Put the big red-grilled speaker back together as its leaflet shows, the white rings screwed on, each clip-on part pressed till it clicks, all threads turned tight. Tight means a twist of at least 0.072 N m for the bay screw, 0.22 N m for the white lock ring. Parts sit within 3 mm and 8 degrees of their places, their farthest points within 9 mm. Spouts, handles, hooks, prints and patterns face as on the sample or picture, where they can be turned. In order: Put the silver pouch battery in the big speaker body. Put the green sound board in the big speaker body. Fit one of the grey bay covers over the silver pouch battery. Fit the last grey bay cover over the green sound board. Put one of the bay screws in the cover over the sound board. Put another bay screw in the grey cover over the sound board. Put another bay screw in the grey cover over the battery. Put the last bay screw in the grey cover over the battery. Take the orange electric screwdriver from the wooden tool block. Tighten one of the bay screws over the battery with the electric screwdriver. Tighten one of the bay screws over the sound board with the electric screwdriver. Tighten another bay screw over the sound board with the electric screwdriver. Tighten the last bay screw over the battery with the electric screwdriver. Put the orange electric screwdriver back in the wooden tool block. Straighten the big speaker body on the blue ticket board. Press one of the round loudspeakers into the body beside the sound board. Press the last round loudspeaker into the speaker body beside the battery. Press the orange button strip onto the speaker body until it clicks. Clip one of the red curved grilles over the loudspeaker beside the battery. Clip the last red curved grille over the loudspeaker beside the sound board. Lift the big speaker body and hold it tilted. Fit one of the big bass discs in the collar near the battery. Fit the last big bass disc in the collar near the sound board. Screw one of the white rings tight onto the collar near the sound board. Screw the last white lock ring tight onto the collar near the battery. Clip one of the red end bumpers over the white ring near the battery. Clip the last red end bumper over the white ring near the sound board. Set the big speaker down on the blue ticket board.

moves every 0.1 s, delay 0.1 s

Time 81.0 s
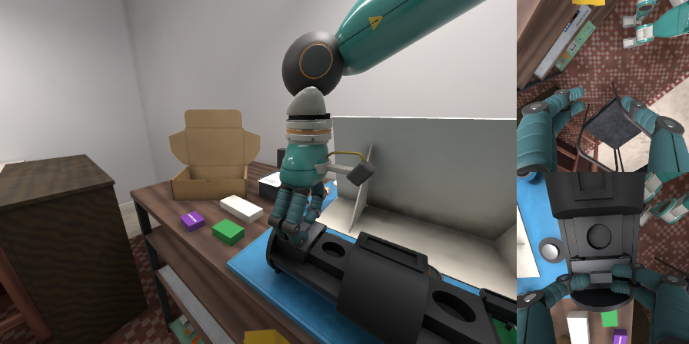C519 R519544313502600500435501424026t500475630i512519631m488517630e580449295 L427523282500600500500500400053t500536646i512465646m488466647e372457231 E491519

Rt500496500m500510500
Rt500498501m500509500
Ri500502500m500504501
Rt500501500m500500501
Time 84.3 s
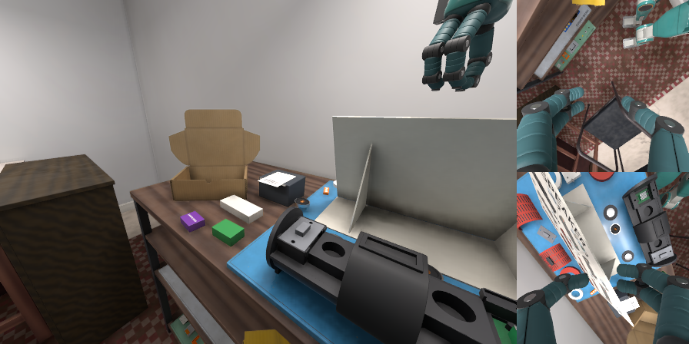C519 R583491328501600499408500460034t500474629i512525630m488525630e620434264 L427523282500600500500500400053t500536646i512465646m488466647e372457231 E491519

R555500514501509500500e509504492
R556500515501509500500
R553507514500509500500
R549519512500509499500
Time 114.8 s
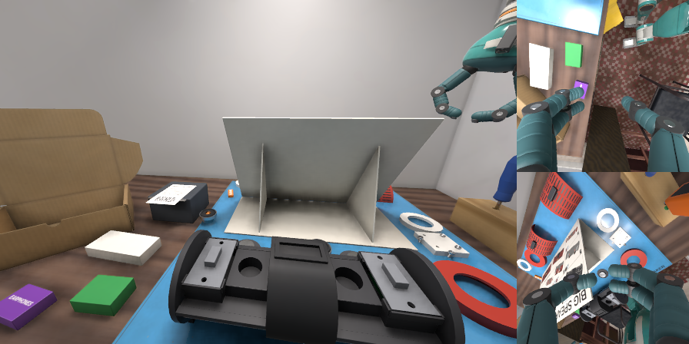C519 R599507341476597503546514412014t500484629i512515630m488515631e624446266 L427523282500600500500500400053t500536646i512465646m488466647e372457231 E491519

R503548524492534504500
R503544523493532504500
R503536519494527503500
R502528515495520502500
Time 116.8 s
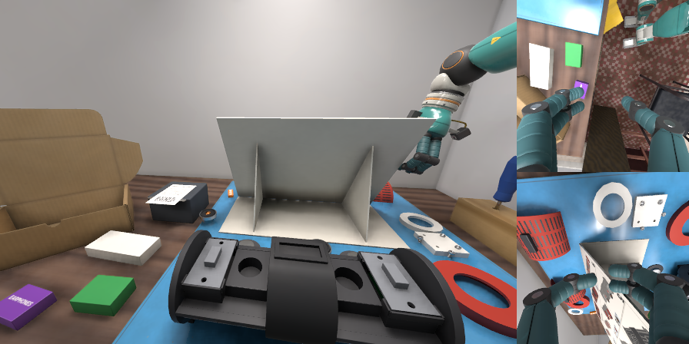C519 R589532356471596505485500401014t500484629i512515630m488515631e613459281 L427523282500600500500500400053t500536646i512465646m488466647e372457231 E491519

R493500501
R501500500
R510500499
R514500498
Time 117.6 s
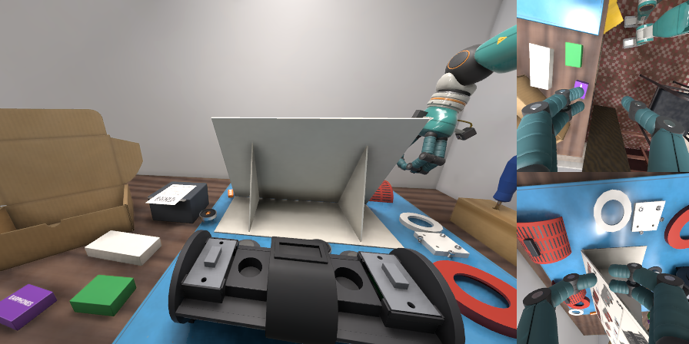C519 R592532356471596505485500401014t500484629i512515630m488515631e613459280 L427523282500600500500500400053t500536646i512465646m488466647e372457231 E491519

hold
R500497495500500499500
R500494489499500497500
R500488479499500494500e511479485
R499484468499500491500
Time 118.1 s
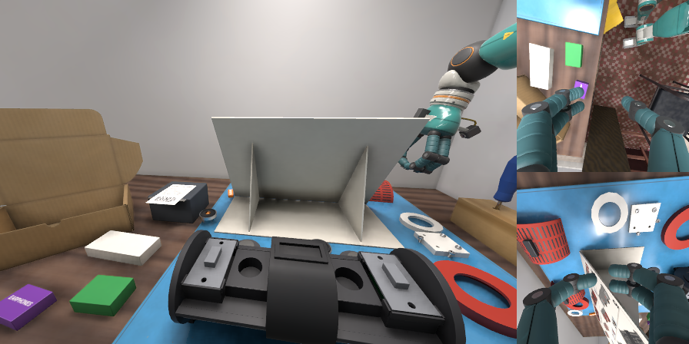C519 R592531353473596504485500401014t500484629i512515630m488515631e615457278 L427523282500600500500500400053t500536646i512465646m488466647e372457231 E491519

R499482457498500489500
R499485450497500487500
R499490453498500488500
R499496460498500490500
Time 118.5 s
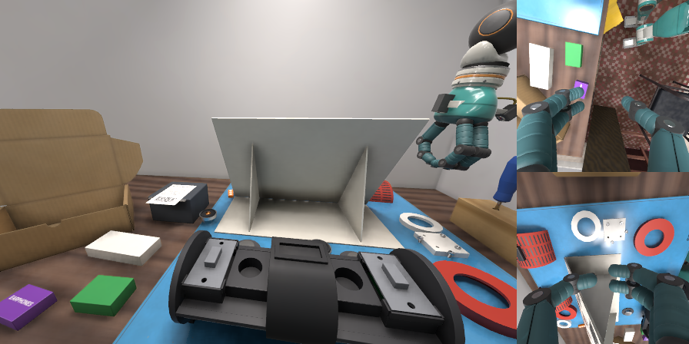C519 R592523333491600502485501401014t500484629i512515630m488515631e625445264 L427523282500600500500500400053t500536646i512465646m488466647e372457231 E491519

R499500472498500493500
R499500483498500496500
R500500492
hold
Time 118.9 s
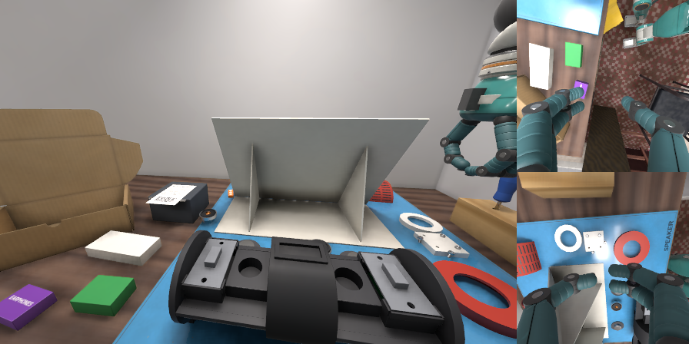C519 R592523322500600500485500401014t500484629i512515630m488515631e627444259 L427523282500600500500500400053t500536646i512465646m488466647e372457231 E491519

hold
hold
B498502495
B494509481
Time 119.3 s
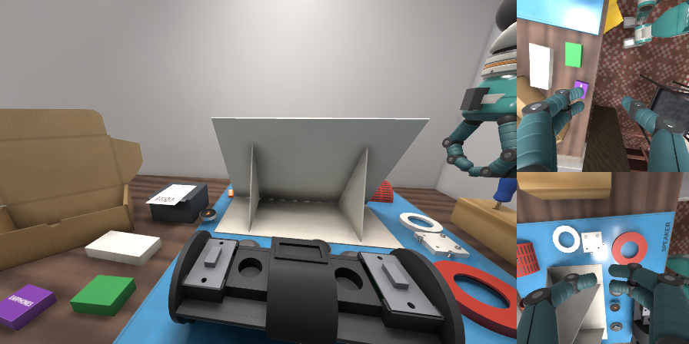C519 R592523322500600500485500401014t500484629i512515630m488515631e627444259 L427523282500600500500500400053t500536646i512465646m488466647e372457230 E491519

B489518464
B486523453
B487522455
B490516467
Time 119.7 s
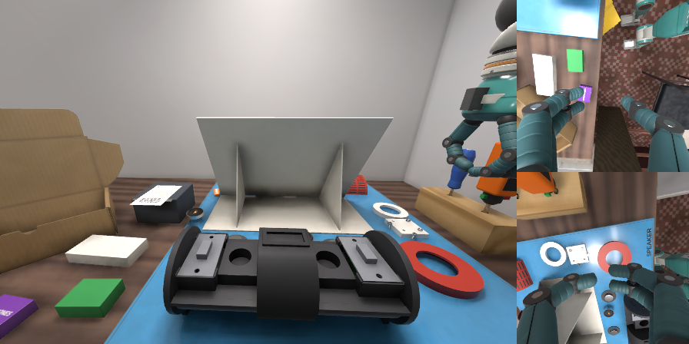C519 R592523322500600500485500401014t500484629i512515630m488515631e628444260 L427523282500600500500500400053t500536646i512465646m488466647e373458231 E491519

B496507485
hold
hold
hold
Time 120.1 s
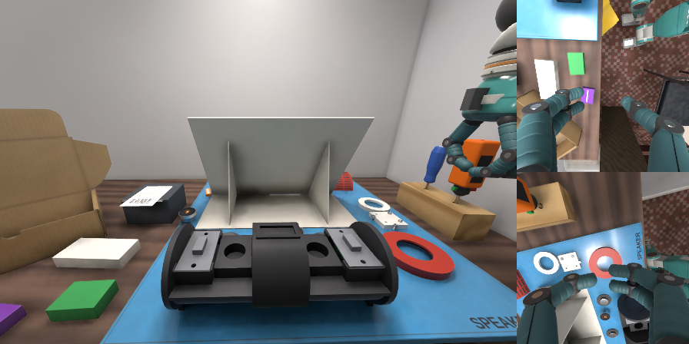C519 R592523322500600500485500401014t500484629i512515630m488515631e627444259 L427523282500600500500500400053t500536646i512465646m488466647e372457230 E491519

hold
hold
hold
hold
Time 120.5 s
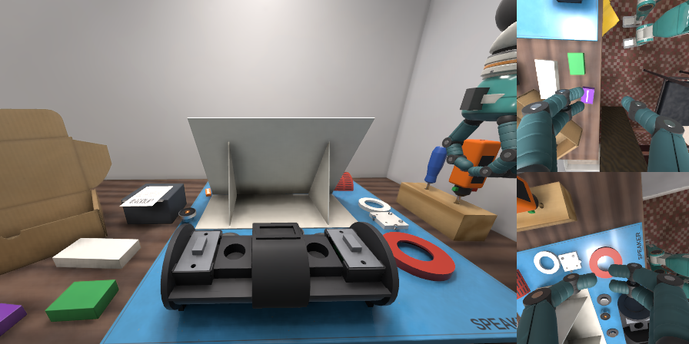C519 R592523322500600500485500401014t500484629i512515630m488515631e627444260 L427523282500600500500500400053t500536646i512465646m488466647e372457231 E491519

R500503503500502500500
R499506506500506500500
R499512512500511500500
R500519519500516500500
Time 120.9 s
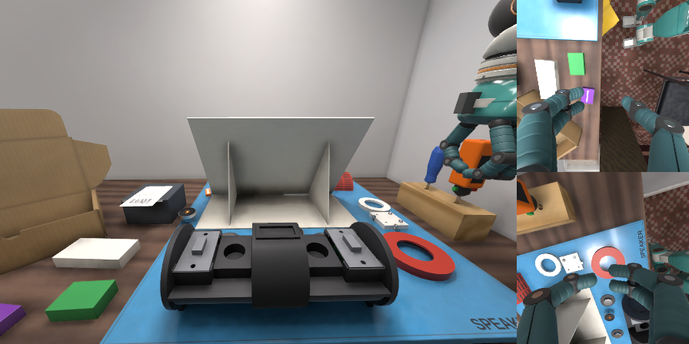C519 R592526325500600500476500403014t500484629i512515630m488515631e626445263 L427523282500600500500500400053t500536646i512465646m488466647e372457231 E491519

R499526526500522500500
R498530531500526500500
R498534534500530499500
R499537536501532499500
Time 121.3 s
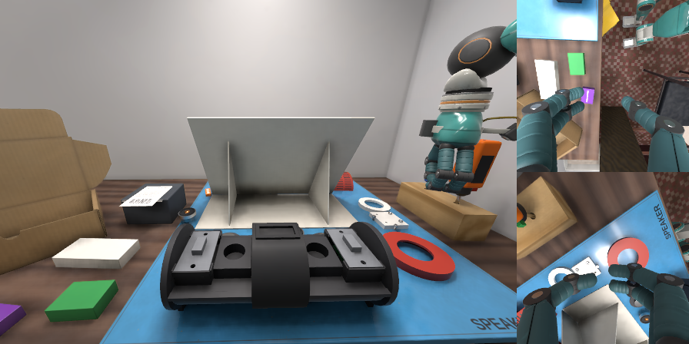C519 R591539338500600499441499419014t500484629i512515630m488515631e617451275 L427523282500600500500500400053t500536646i512465646m488466647e372457231 E491519

R499536535501531500500
R499532532501528500500
R498526527501523499500
R498521521501518499500
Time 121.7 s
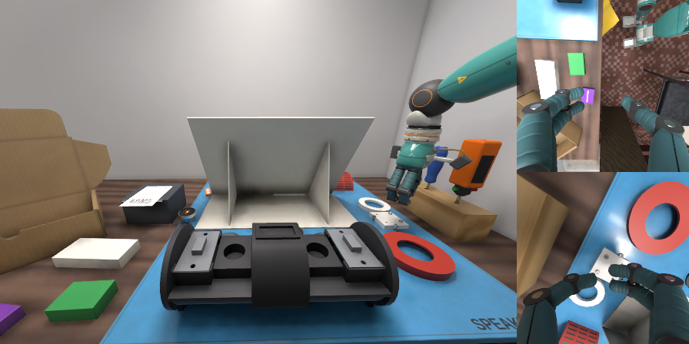C519 R591553352500600499413500451014t500484629i512515630m488515631e606463286 L427523282500600500500500400053t500536646i512465646m488466647e372457231 E491519

R499514514501512500500
R500508508500507500500
R501503504500504500500
R500502501
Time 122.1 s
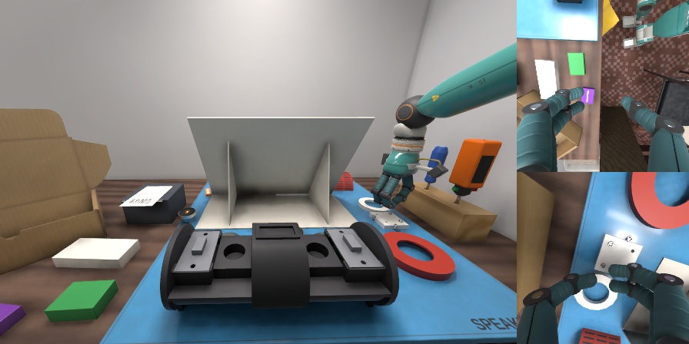C519 R590557356500600499407500464014t500484629i512515630m488515631e601468289 L427523282500600500500500400053t500536646i512465646m488466647e372457231 E491519

hold
hold
R499504500501499500500
R499508500
R499510500
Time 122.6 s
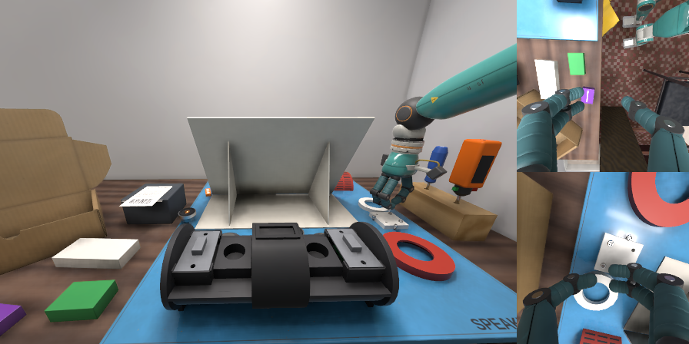C519 R590559356500600501407500463014t500484629i512515630m488515631e601469289 L427523282500600500500500400053t500536646i512465646m488466647e372457231 E491519

R499509501
R499508500
R500507500
R500504500
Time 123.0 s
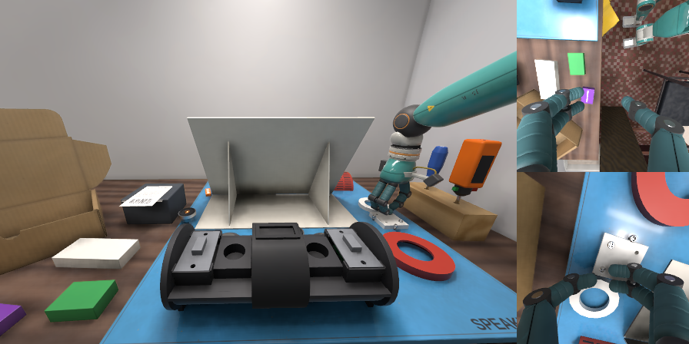C519 R590563357500600500407500463014t500484629i512515630m488515631e600472290 L427523282500600500500500400053t500536646i512465646m488466647e372457231 E491519

R500502500
hold
hold
hold
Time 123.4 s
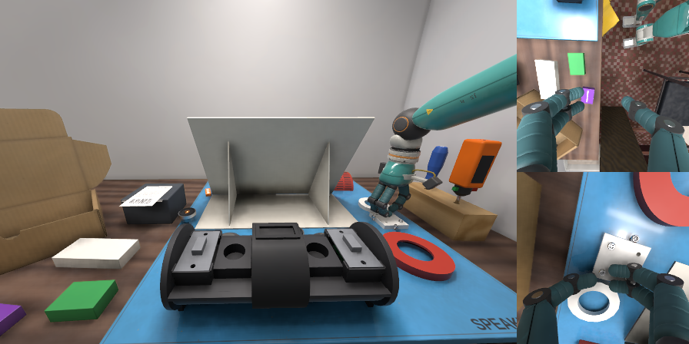C519 R590563357500600501407500463014t500484629i512515630m488515631e600472290 L427523282500600500500500400053t500536646i512465646m488466647e372457231 E491519

hold
hold
hold
hold
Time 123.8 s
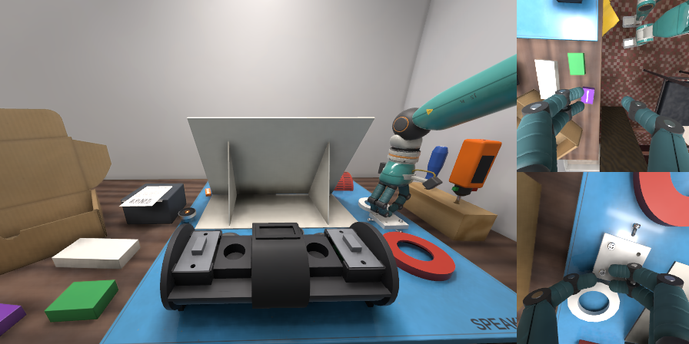C519 R590563357500600501407500463014t500484629i512515630m488515631e600472290 L427523282500600500500500400053t500536646i512465646m488466647e372457231 E491519

R500501500
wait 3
R500502500t500505500i500495500m500495500
hold
R501501500m500495500
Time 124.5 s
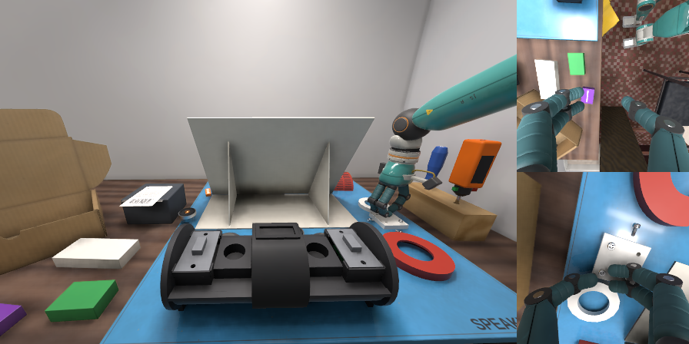C519 R590564357500600501407500463008t500487629i512512630m488512630e600472290 L427523282500600500500500400053t500536646i512465646m488466647e372457231 E491519

R501501500t500503500i500495500m500495500
Rt500503501m500495501
Ri500496501
Rt500499500i500500501m500500499
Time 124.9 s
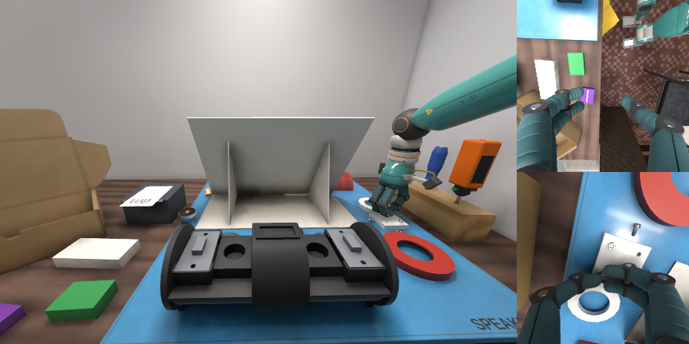C519 R590563357500600501407500463001t500490630i512509631m488507631e600472290 L427523282500600500500500400053t500536646i512465646m488466647e372457231 E491519

Rt500500499i500498499m500500499
Rt500501498i500498498m500499498
Rt500503498i500497498m500498499
Rt500503499i500498499
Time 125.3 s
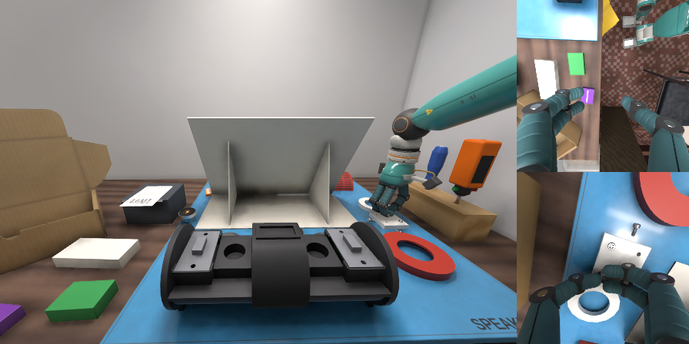C519 R590564357500600501407500463000t500490628i512508630m488506629e600472290 L427523282500600500500500400053t500536646i512465646m488466647e372457231 E491519

R500500500
hold
Ri500497499
hold
R500499500
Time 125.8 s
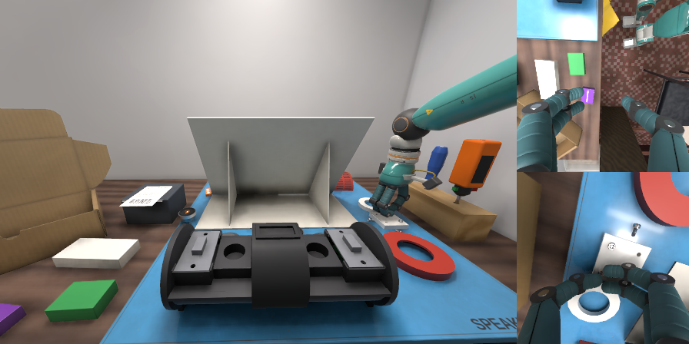C519 R590564357500600501407500463000t500491629i512508630m488505629e600472290 L427523282500600500500500400053t500536646i512465646m488466647e372457231 E491519

R500497500
R500496500
R500495500
R500496500
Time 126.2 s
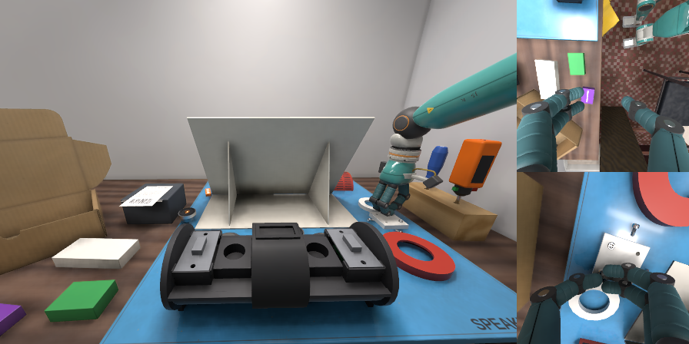C519 R590562357500600501407500463000t500491629i512508630m488505629e600471290 L427523282500600500500500400053t500536646i512465646m488466647e372457231 E491519

hold
hold
hold
R500495500
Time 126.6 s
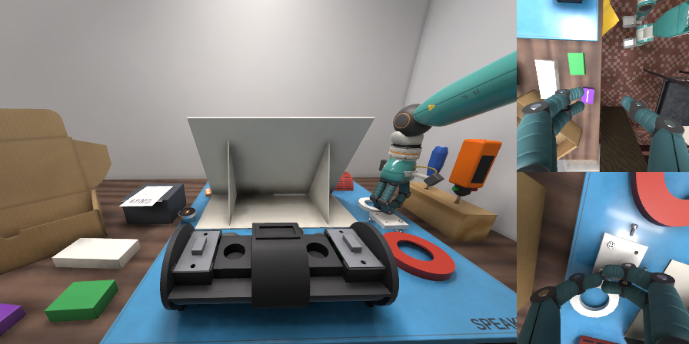C519 R590561357500600501407500463000t500491629i512508630m488505629e601471290 L427523282500600500500500400053t500536646i512465646m488466647e372457231 E491519

R500487499500499500500
R500477495500496500500
R500469489499493500500
R499465476499485500500
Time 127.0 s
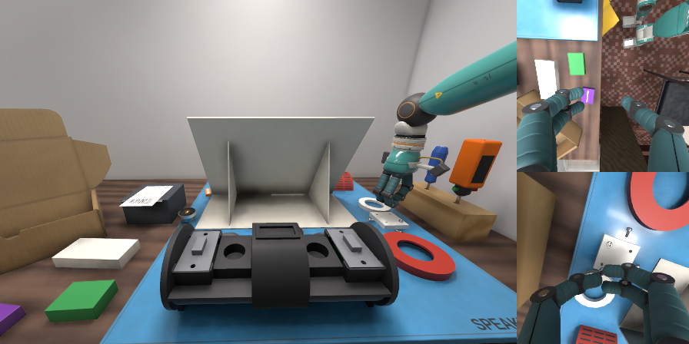C519 R590552354500600500409500458000t500491629i512508630m488505629e604464287 L427523282500600500500500400053t500536646i512465646m488466647e372457231 E491519

R499464464500476500500
R499464457500471500500
R496464456500470500500
R486469457499468500500
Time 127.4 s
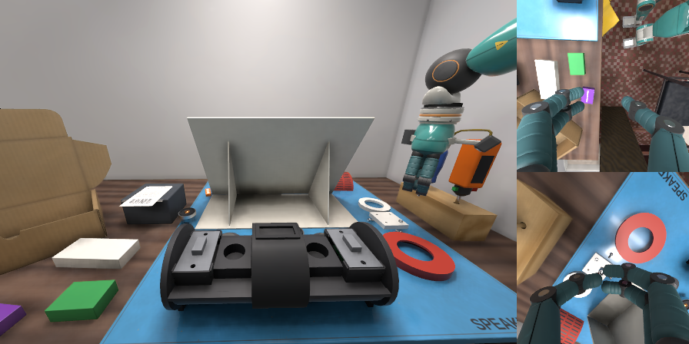C519 R589536337500600501434501425000t500491629i512508630m488505629e618450273 L427523282500600500500500400053t500536646i512465646m488466647e372457231 E491519

R474477458499467500500
R462488462499468500500e503489492
R455496467499469500500e494492503
R451500470499470500500e489495510
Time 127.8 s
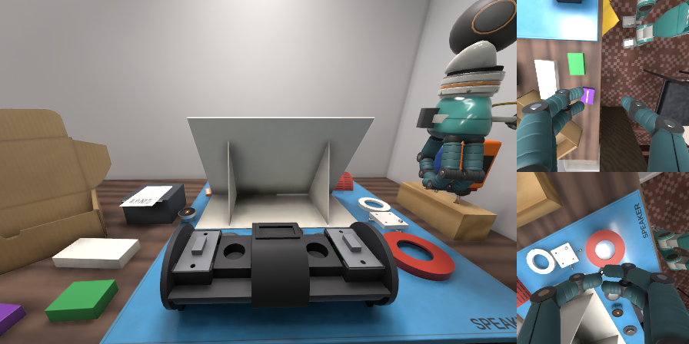C519 R573530320501600501477501403000t500491629i512508630m488505629e621445269 L427523282500600500500500400053t500536646i512465646m488466647e372457231 E491519

R450500470499470500500e485496514
R451501469499470500500e481496517
R451500470499471500500
R452500470499472501500
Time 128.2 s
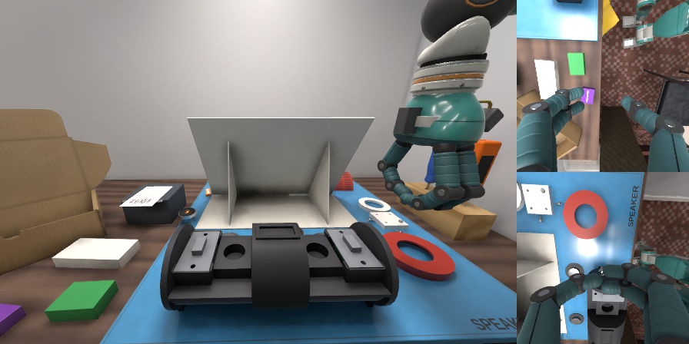C519 R551530307501600500522500403000t500491629i512508630m488505629e613443276 L427523282500600500500500400053t500536646i512465646m488466647e372457231 E491519

R454501472500473501500
R465509478500478501500
R476516485499486500500
R488517493499493500500
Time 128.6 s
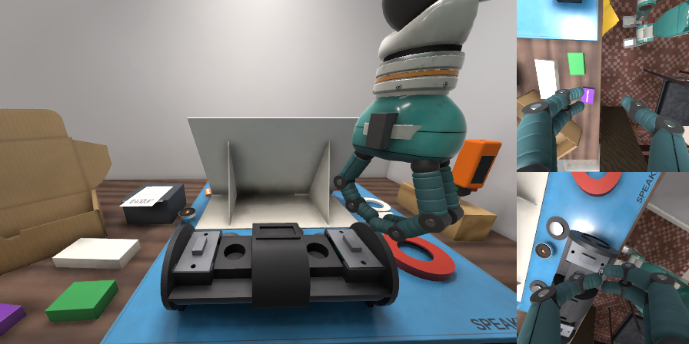C519 R536532298501600501551500414000t500491629i512508630m488505629e604444282 L427523282500600500500500400053t500536646i512465646m488466647e372457231 E491519

R497514498
R501508500e499501501
hold
hold
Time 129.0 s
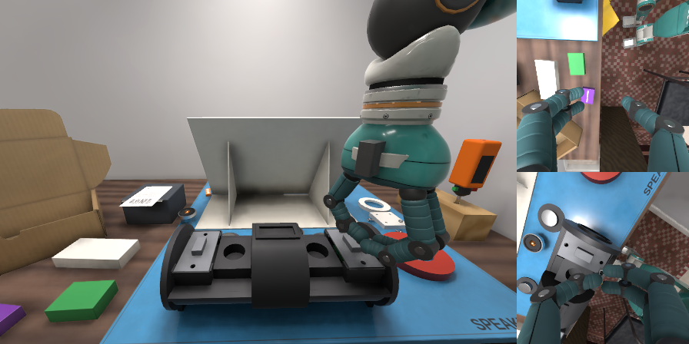C519 R534537296500600500554500416000t500491629i512508630m488505629e600446286 L427523282500600500500500400053t500536646i512465646m488466647e372457231 E491519

hold
R500505500
R500509500
R499510500
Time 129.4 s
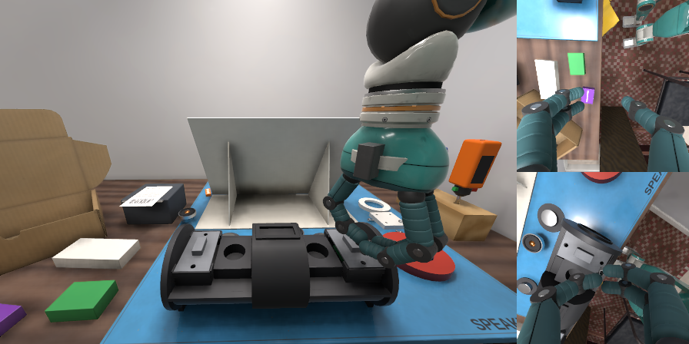C519 R534539296501600500554500416000t500491629i512508630m488505629e600447286 L427523282500600500500500400053t500536646i512465646m488466647e372457231 E491519

R499509500
R500506500
hold
hold
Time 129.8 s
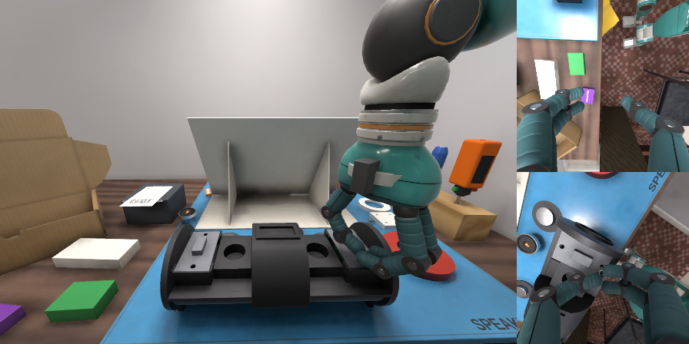C519 R534542296500600500554500416000t500491629i512508630m488505629e599449287 L427523282500600500500500400053t500536646i512465646m488466647e372457231 E491519

R501500500
R502500501
R501501500
R500502500
R499503499
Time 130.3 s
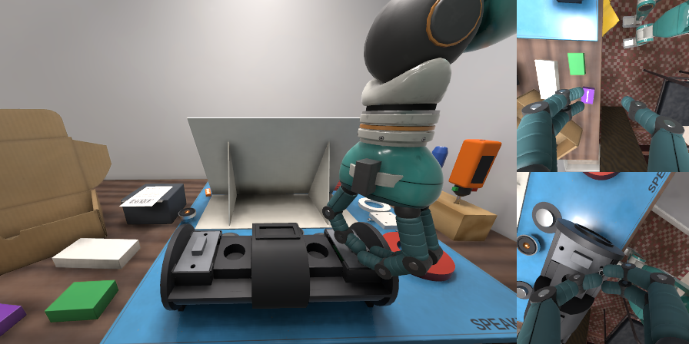C519 R535542296500600500554500416000t500491629i512508630m488505629e600449287 L427523282500600500500500400053t500536646i512465646m488466647e372457231 E491519

R499503499
hold
R499500500
hold
hold
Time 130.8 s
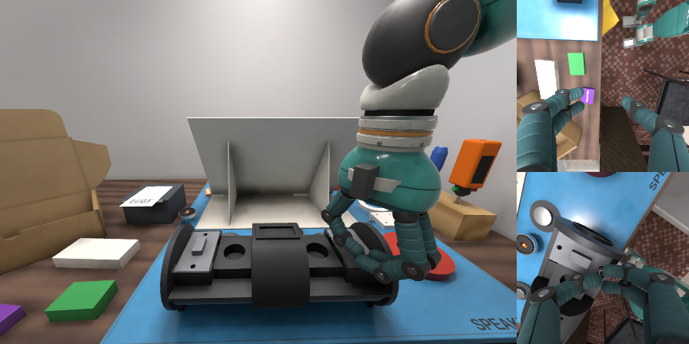C519 R534543296500600500554500416000t500491629i512508630m488505629e599449287 L427523282500600500500500400053t500536646i512465646m488466647e372457231 E491519

hold
hold
R501501500
R501502500
R500502500i500496498m500499500
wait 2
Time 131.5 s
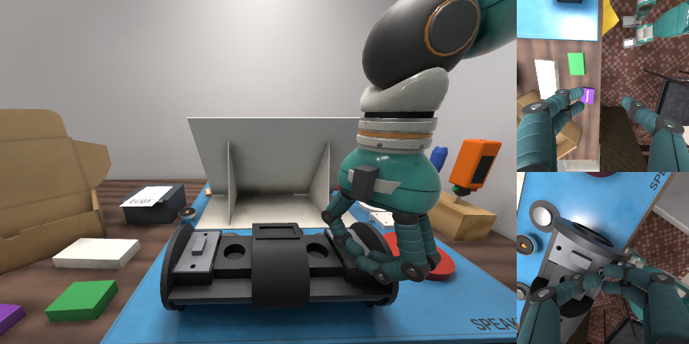C519 R534544296500600500554500416000t500491629i512508630m488505629e599450287 L427523282500600500500500400053t500536646i512465646m488466647e372457231 E491519

R500501500
R500503500
hold
hold
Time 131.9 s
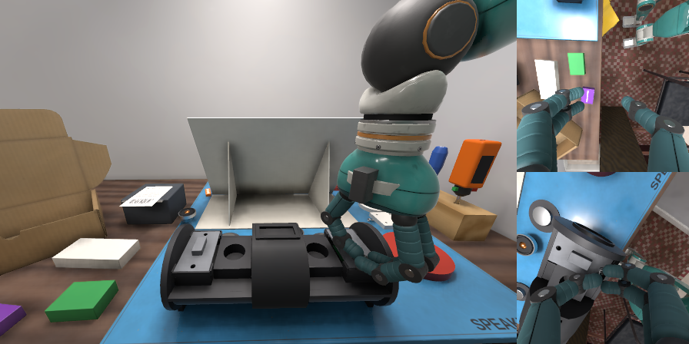C519 R534544296500600500554500416000t500490629i512508630m488504629e599450287 L427523282500600500500500400053t500536646i512465646m488466647e372457231 E491519

hold
Rt500501500i500498499
Rt500500499i500499500
Rt500498500i500502500m500502500
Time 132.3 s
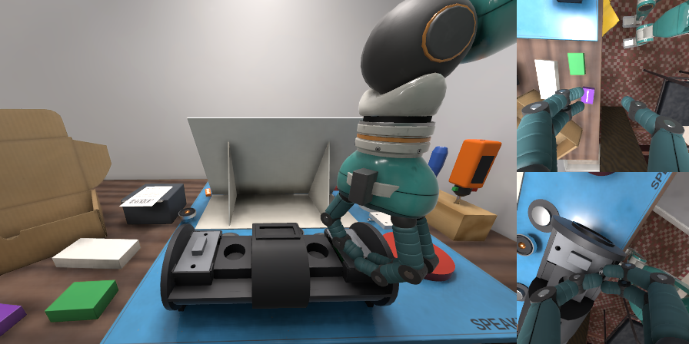C519 R534544296500600500554500416000t500490629i512508630m488504629e599450288 L427523282500600500500500400053t500536646i512465646m488466647e372457231 E491519

Rt500497500i500503500m500503500
Rt500496500i500504500m500505500
Rt500495500i500505500m500508501
Ri500504500m500508501
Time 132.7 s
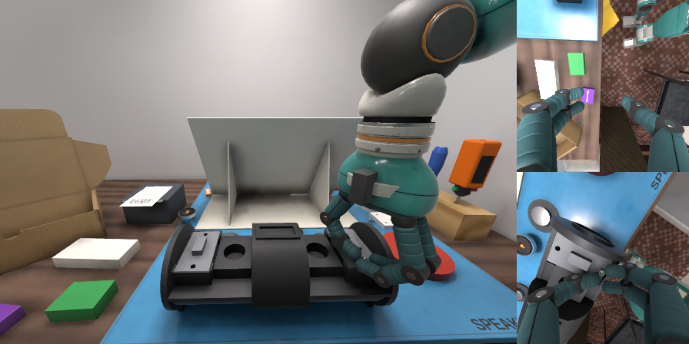C519 R534544296500600500554500416006t500487629i512512631m488508629e599450288 L427523282500600500500500400053t500536646i512465646m488466647e372457231 E491519

Rt500498500
Rm500503501
hold
hold
hold
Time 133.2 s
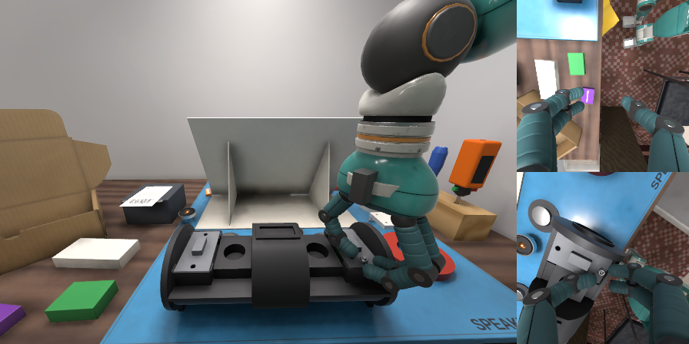C519 R534544296500600500554500416014t500484629i512515631m488515631e599450288 L427523282500600500500500400053t500536646i512465646m488466647e372457231 E491519

R500498500
R500495500
R500491500
R500489500
R500491500
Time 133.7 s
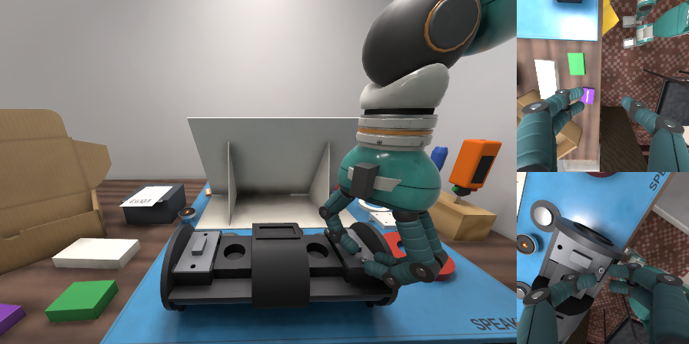C519 R534542296500600500554500416014t500484629i512515631m488515631e600449287 L427523282500600500500500400053t500536646i512465646m488466647e372457231 E491519

R500496500
hold
hold
R500494500
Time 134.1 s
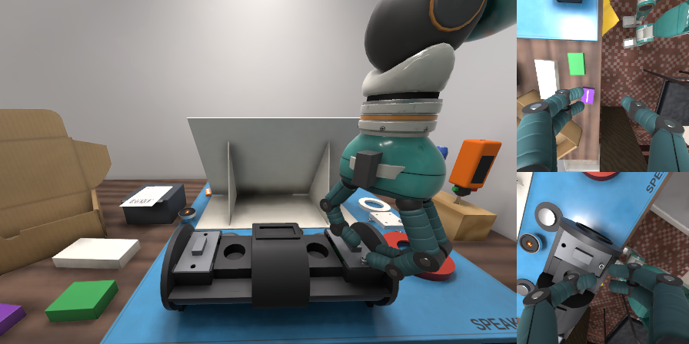C519 R534540296500600500554500416014t500484629i512515631m488515631e600448286 L427523282500600500500500400053t500536646i512465646m488466647e372457231 E491519

R501488501500499500500
R505481504500495500500
R510478509500489500500
R520486518500478501500e516493487
